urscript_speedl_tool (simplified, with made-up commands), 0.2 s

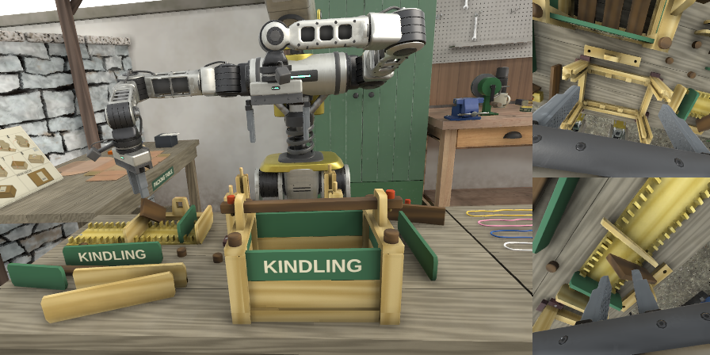R -359 287 872, 1 99 15, -74 -9 67, 30. L 20 143 773, 0 100 0, -100 0 9, 110. Base. Camera 433, -2 30 95, 100 7 0

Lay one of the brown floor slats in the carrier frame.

right: speedl(in_tool([-0.010, 0.010, 0.006, -0.01, -0.09, -0.92]), a=5)
right: rq_move(185)
left: speedl(in_tool([0.000, 0.000, 0.000, 0.00, 0.00, 0.00]), a=5)
left: rq_move(0)
set_base([0.000, 0.000, 0.00])
